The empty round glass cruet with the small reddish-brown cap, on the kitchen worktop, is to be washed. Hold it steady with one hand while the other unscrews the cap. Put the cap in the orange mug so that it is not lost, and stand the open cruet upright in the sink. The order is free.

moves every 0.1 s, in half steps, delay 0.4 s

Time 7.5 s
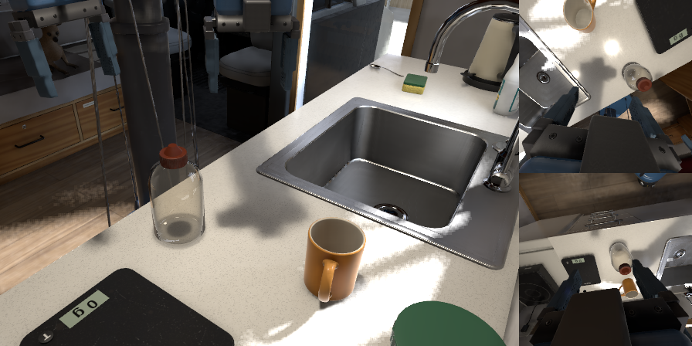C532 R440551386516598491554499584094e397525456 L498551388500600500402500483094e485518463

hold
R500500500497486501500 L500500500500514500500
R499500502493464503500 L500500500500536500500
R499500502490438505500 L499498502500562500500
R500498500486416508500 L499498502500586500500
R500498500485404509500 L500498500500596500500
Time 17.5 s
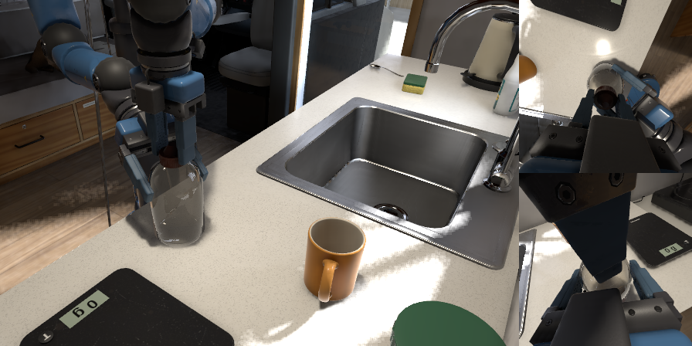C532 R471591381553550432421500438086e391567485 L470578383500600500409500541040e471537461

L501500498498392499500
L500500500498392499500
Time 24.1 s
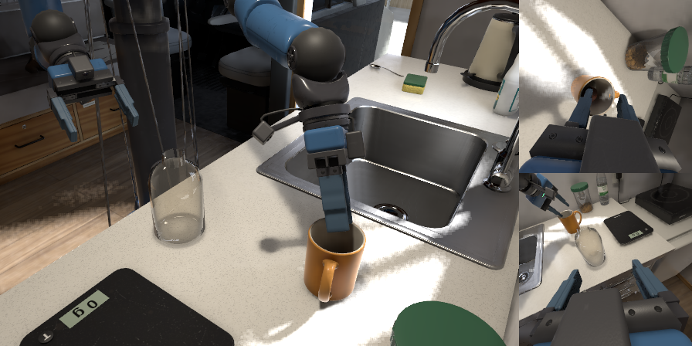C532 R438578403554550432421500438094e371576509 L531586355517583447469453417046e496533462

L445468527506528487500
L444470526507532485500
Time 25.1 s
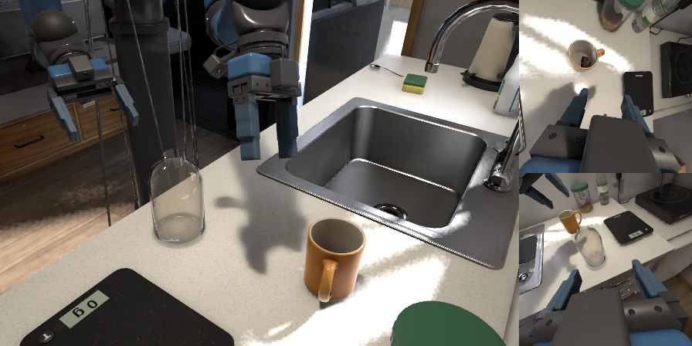C532 R438577403554550432421500438094e371576509 L505568369510585448425472440062e485548472

L442500528504532486500
L442498528503534488500
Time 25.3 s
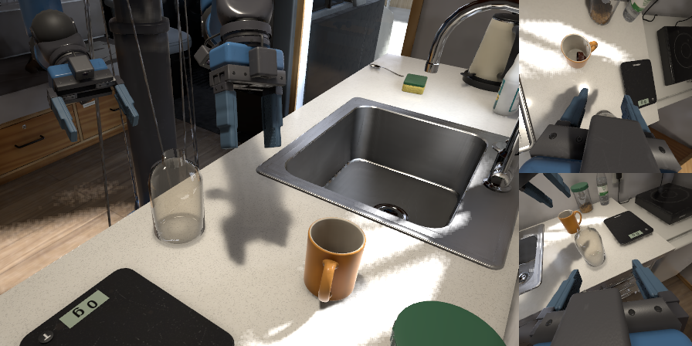C532 R438577403554550432421500438094e371576509 L498566372508585448417477449062e483550473

L442500528503534488500
L444500526503532488500
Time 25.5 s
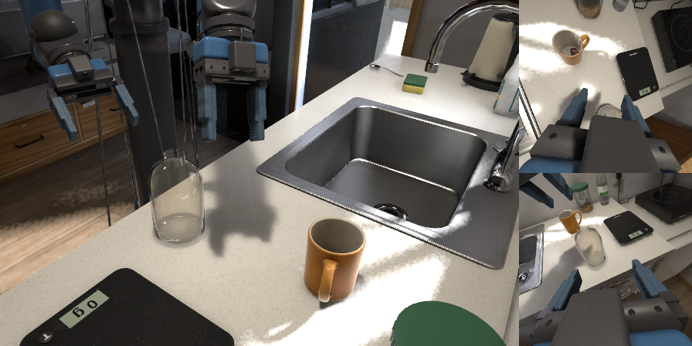C532 R438577403554550432421500438094e371576509 L493566374507585448412481457062e480552475

L447500524502528489500
L457500520501524491500
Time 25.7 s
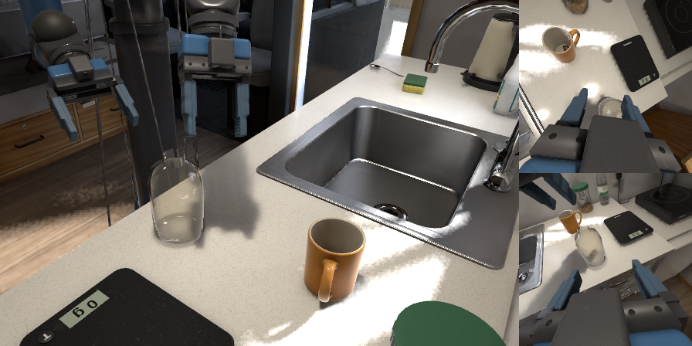C532 R438577403554550432421500438094e371576509 L485566378505586449405488471062e478554477

L469502516502518494500
L480500509500512496500
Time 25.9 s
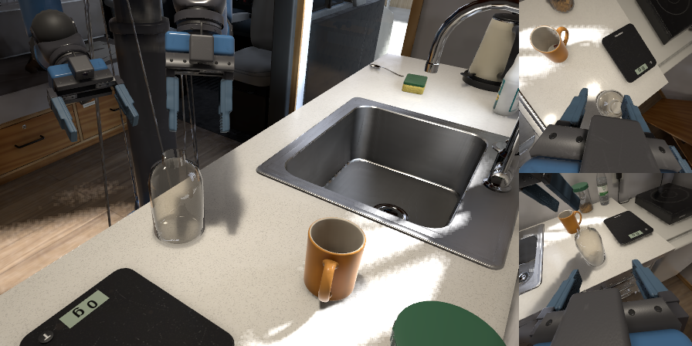C532 R438577403554550432421500438094e371576509 L481566380503586449402492481062e475556478

hold
hold
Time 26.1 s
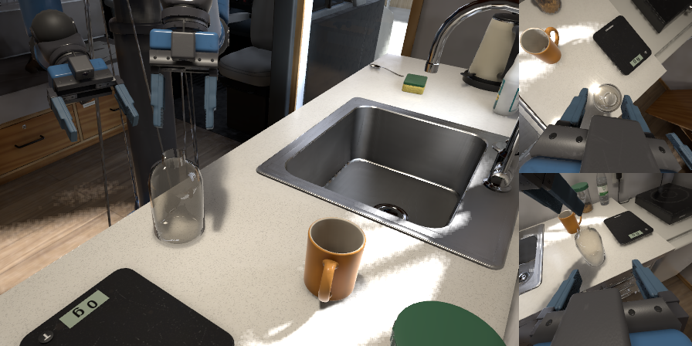C532 R438577403554550432421500438094e371576509 L475565383501586449400496492062e473557480

hold
L500504500
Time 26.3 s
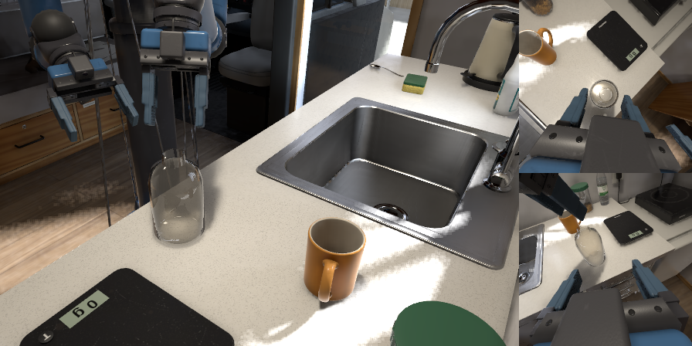C532 R438577403554550432421500438094e371576509 L471566385499587450400499499062e472558481

L498512499
L498522496
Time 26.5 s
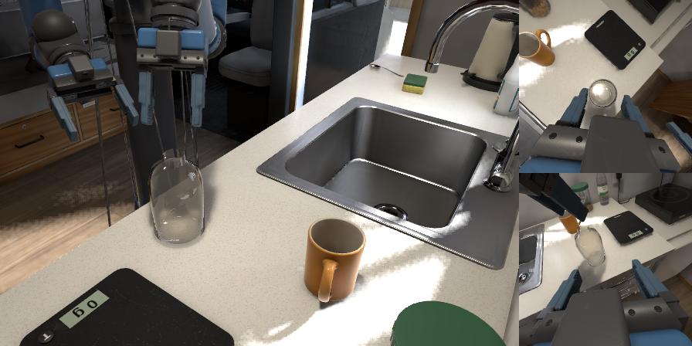C532 R438577403554550432421500438094e371576509 L470566385499586450400500502062e471558481

L497530493
L497534493
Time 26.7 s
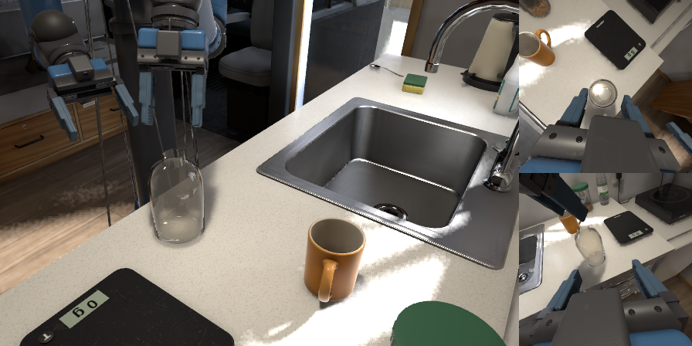C532 R438577403554550432421500438094e371576509 L470566385499586450400500502062e471558481

L497536493
L499530494
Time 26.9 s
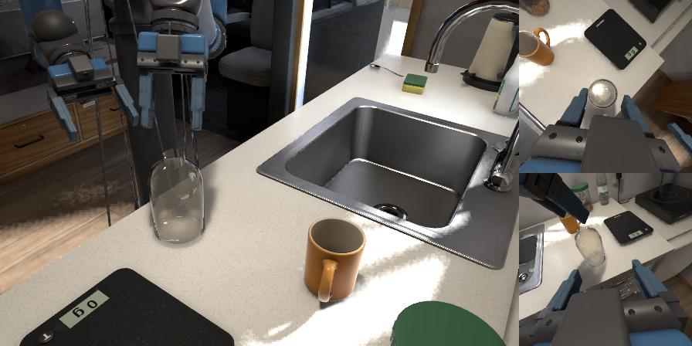C532 R438577403554550432421500438094e371576509 L470567385499587450400500501062e471559482

L500524496
L499516497
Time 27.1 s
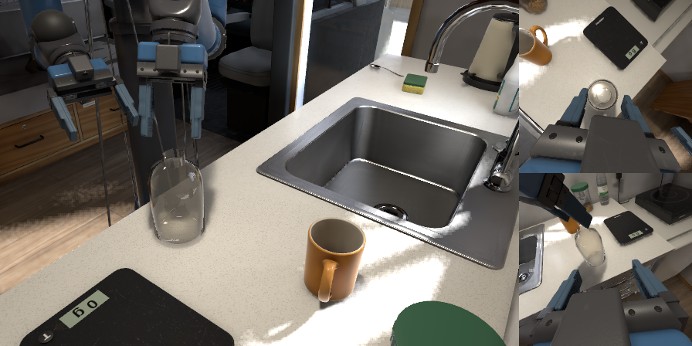C532 R438577403554550432421500438094e371576509 L469570384499587450400500501062e471559483

L501510498
L500504500
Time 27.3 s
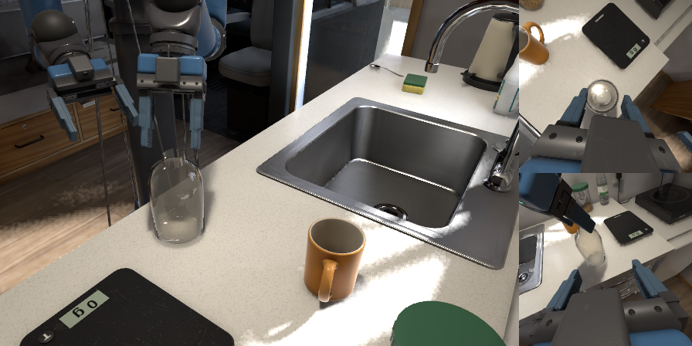C532 R438577403554550432421500438094e371576509 L469575383499587450400500501062e471560484

hold
L500500500500500500460
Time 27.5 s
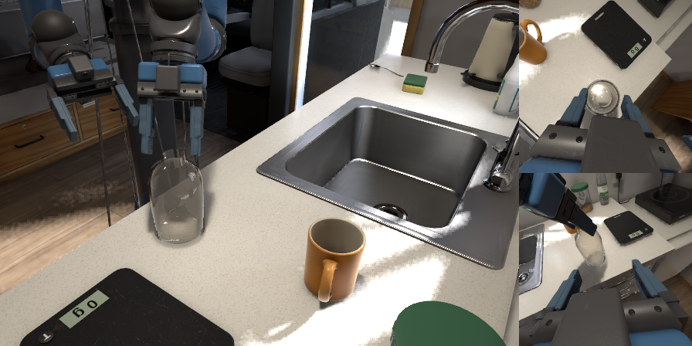C532 R438577403554550432421500438094e371576509 L469578382499587450400500501062e471560484

L500500500500500500460
L500498500500500500460
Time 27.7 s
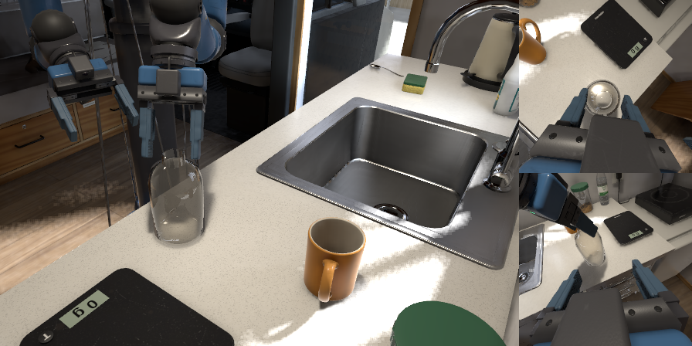C532 R438577403554550432421500438094e371576509 L469578382499587450400500501062e471561484

hold
L500498500500500500460
hold
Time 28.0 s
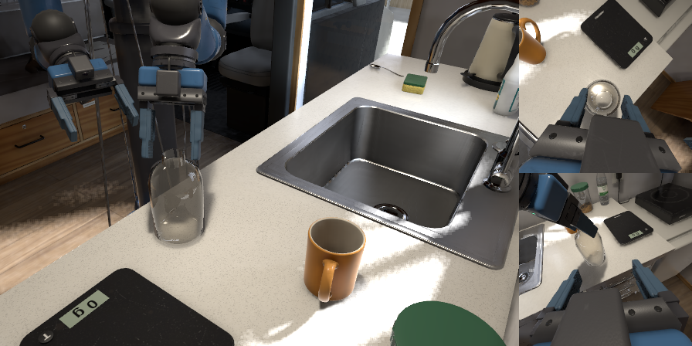C532 R438577403554550432421500438094e371576509 L469579382499587450400500501062e471561485

hold
hold
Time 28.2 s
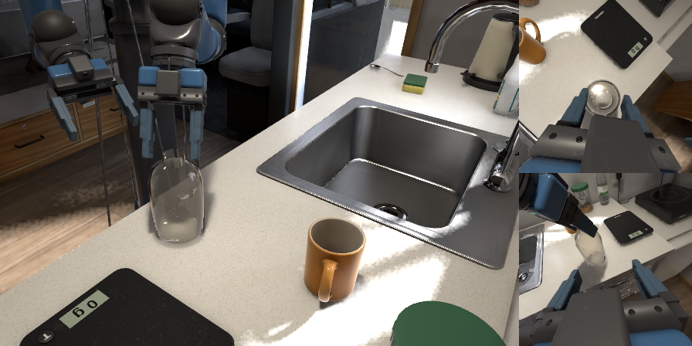C532 R438577403554550432421500438094e371576509 L469579382499587450400500501054e471561485

hold
hold
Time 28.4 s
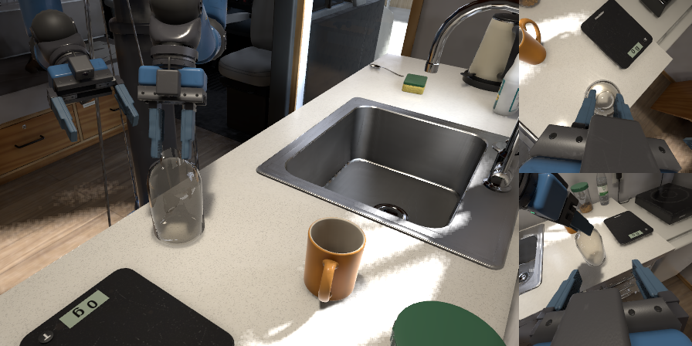C532 R438577403554550432421500438094e371576509 L469578382499587450400500501034e471560484

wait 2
L503492502
L508482505
L522470509500498500500
L539466517500494500500
L559470526501490498500
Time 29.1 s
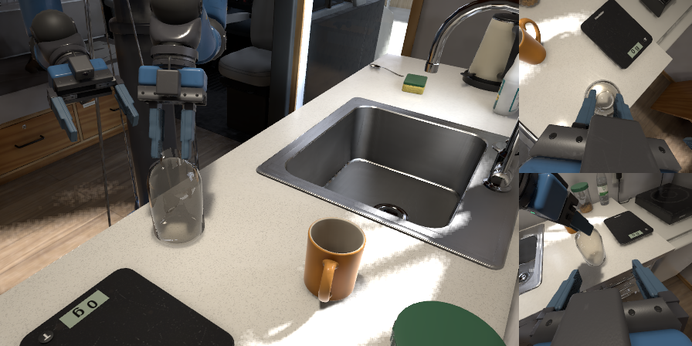C532 R438577403554550432421500438094e371576509 L469578382499587450400500501034e471560484

L577478532503484499500
L588488537502480501500
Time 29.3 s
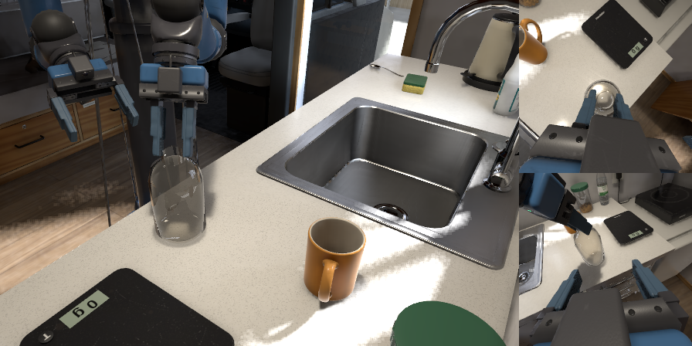C532 R438578403554550432421500438094e371576509 L470577383499587450400500501034e471560484

L595496541502478501500
L597498542503478499500
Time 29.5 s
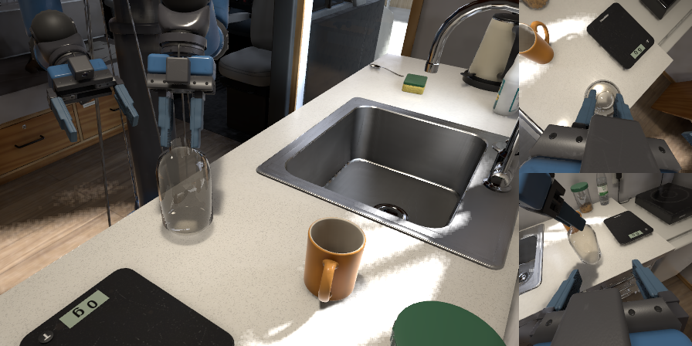C532 R438578403554550432421500438094e371576509 L474573384500587450400500499034e473560484

L598498540503478499500
L598498540503478499500
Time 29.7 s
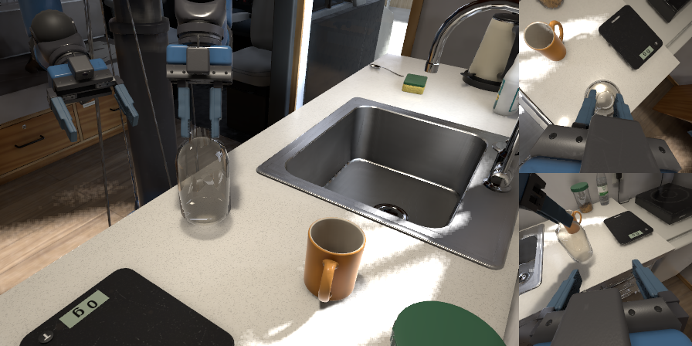C532 R438577403554550432421500438094e371576509 L482571388503587451400500494034e476561485

L597498542500478500500
L597498542500476500500
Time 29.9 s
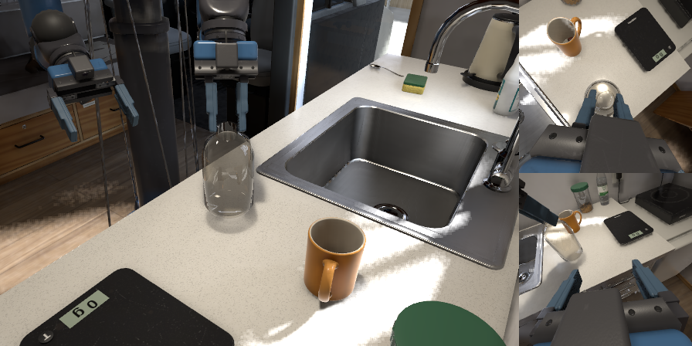C532 R438577403554550432421500438094e371576509 L493571392506588452401499486034e479562487

L599498541501476498500
L599498541499478497500
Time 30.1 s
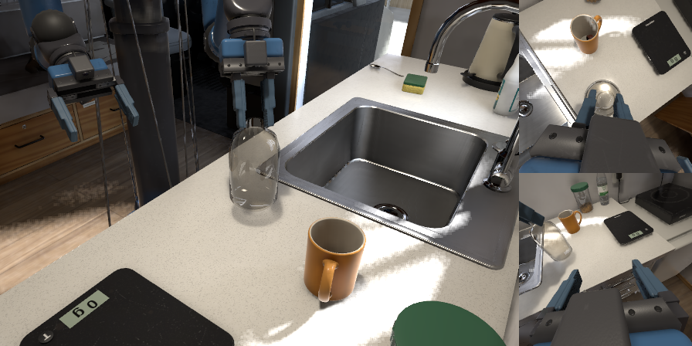C532 R438577403554550432421500438094e371576509 L504571396510588454403500477034e483563489

L597498542498478499500
L597498542498476499500
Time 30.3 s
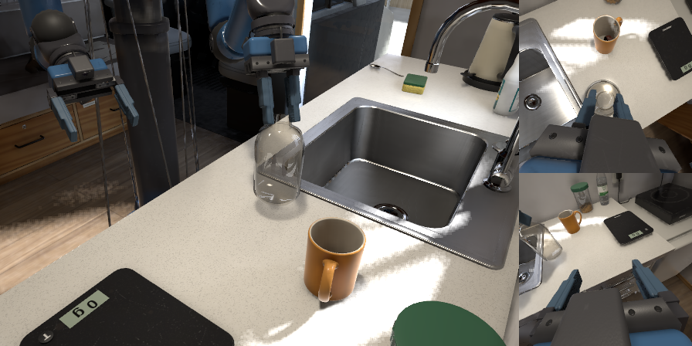C532 R438577403554550432421500438094e371576509 L512571400513588455404500471034e486563491

L597498542499476497500
L595500541498478496500
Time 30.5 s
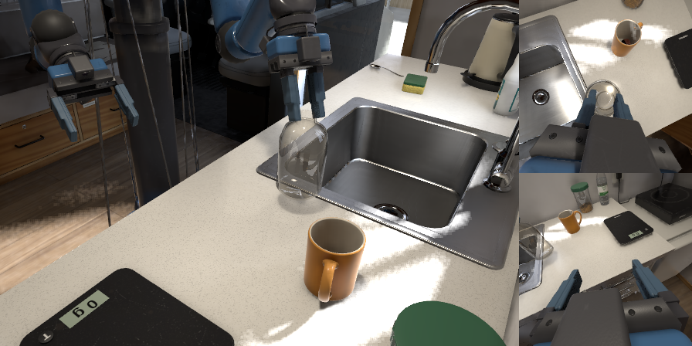C532 R438577403554550432421500438094e371576509 L525571406518588457408500461034e490563492

L590508538497480498500
L580524534498484499500
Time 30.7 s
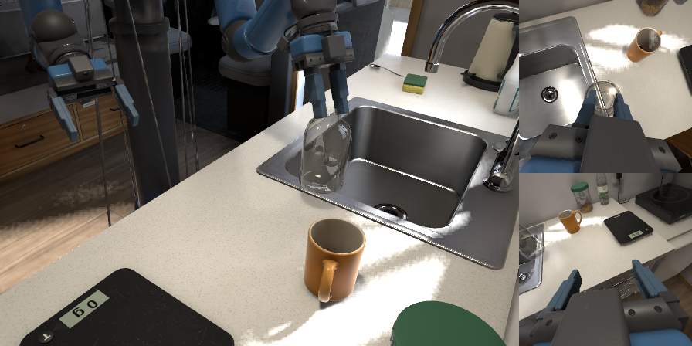C532 R438578403554550432421500438094e371576509 L534571409521588458411500455034e493563494

L565542529498490499500
L546564522498494499500
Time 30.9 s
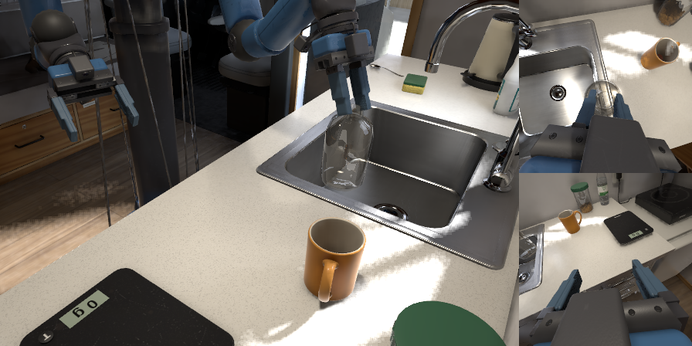C532 R438577403554550432421500438094e371576509 L547571415526588460416500445034e497563495

L528582513
L512590507
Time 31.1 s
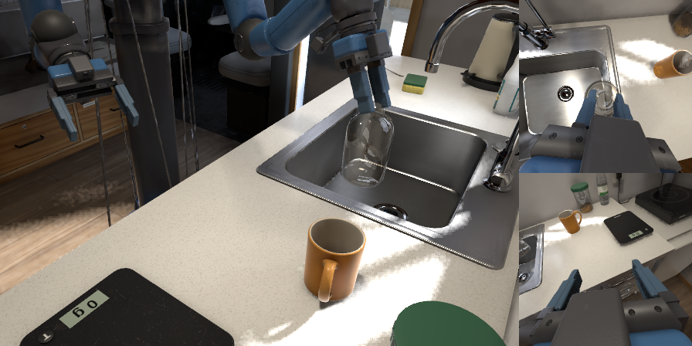C532 R438577403554550432421500438094e371576509 L557572419530587461421500439034e500563497

L502592504
L497594501
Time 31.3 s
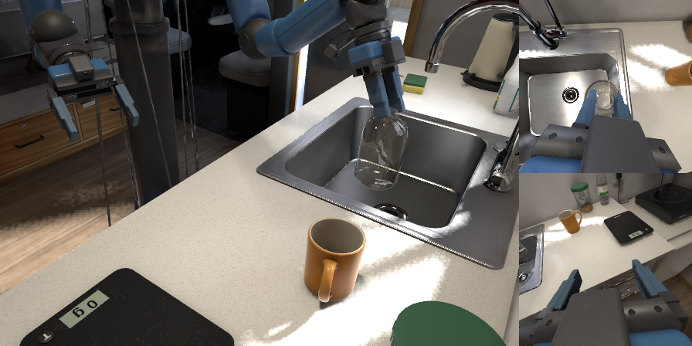C532 R438577403554550432421500438094e371576509 L563575421532587462423500436034e502563499

L497592501
L497582501
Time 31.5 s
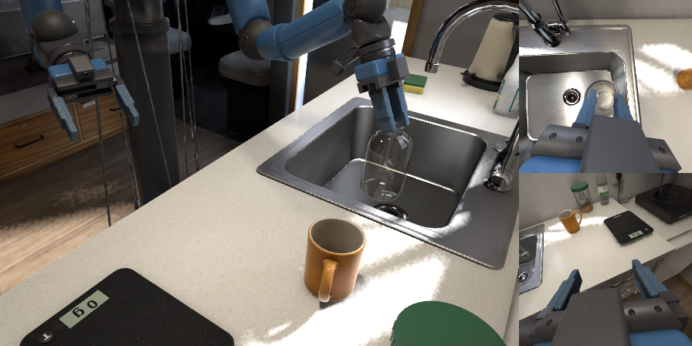C532 R438577403554550432421500438094e371576509 L569586423533587462424500435034e501565502

L496570500
L496550500
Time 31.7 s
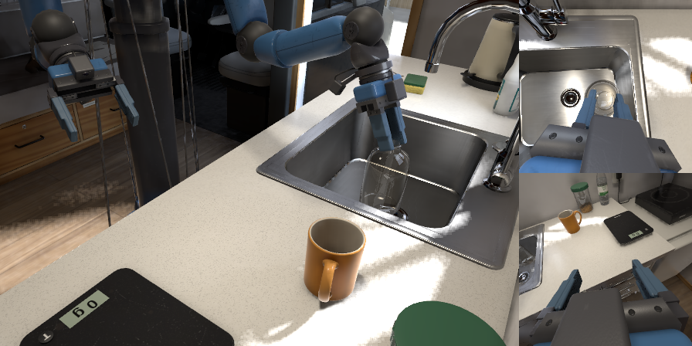C532 R438577403554550432421500438094e371576509 L569596424533587462424500435034e500566504

L496530500
L497512501
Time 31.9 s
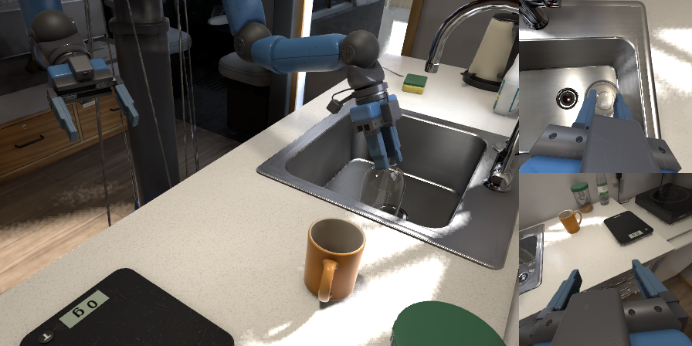C532 R438577403554550432421500438094e371576509 L569606424533587462424500435034e498567506

hold
hold
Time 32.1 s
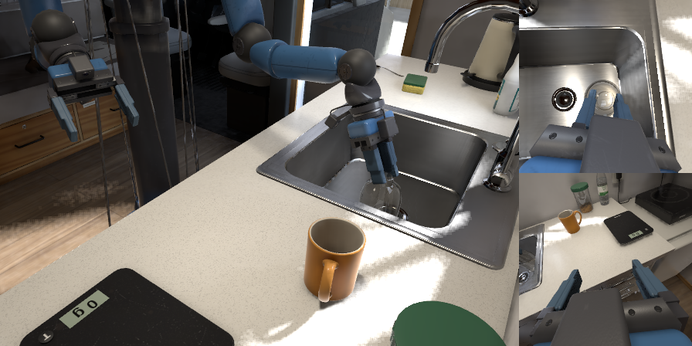C532 R438577403554550432421500438094e371576509 L569614424533587462424500435034e498568507

hold
hold
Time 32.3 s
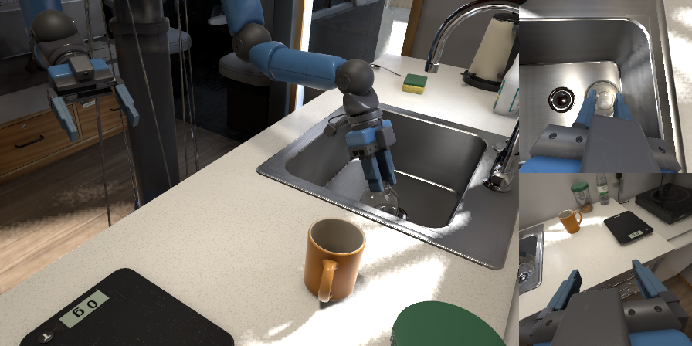C532 R438577403554550432421500438094e371576509 L569618424533587462424500435034e498568507

L500496500
hold
hold
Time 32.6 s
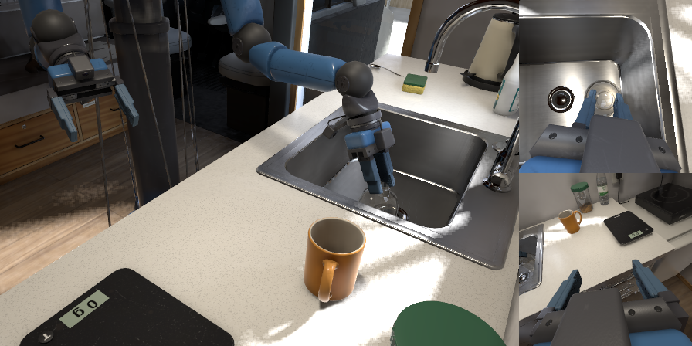C532 R438577403554550432421500438094e371576509 L569619424533587462424500435034e498568507

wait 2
L498500499
L498504499
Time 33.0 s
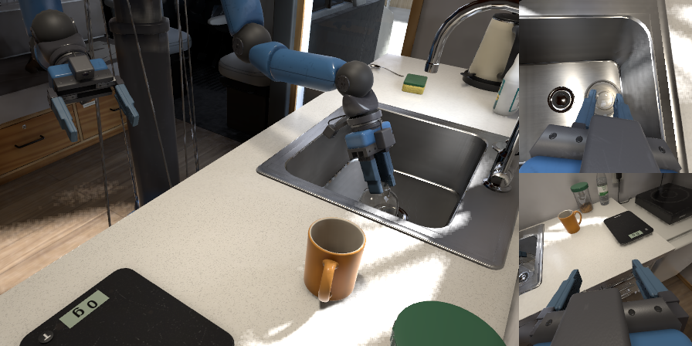C532 R438577403554550432421500438094e371576509 L569619424533587462424500435034e498568507

L499508502
L499510502
L499508502
L500504500
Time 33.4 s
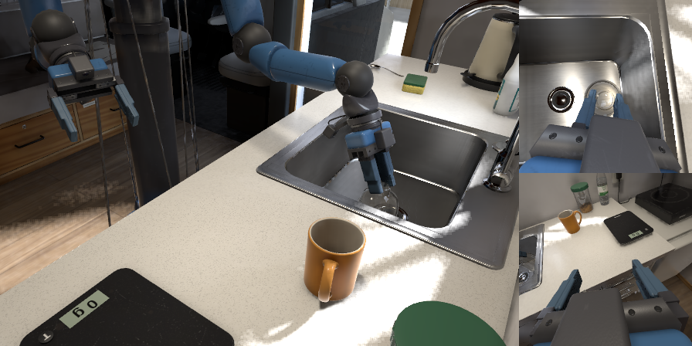C532 R438577403554550432421500438094e371576509 L569619424533587462424500435034e498568507

L500502500
hold
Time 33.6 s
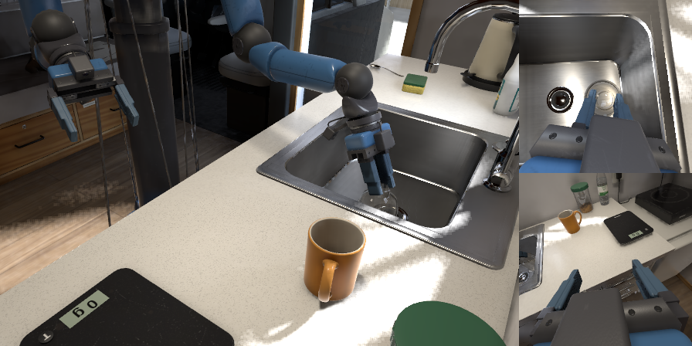C532 R438578403554550432421500438094e371576509 L569620424533587462424500435034e498568507

hold
L499502502500500500524
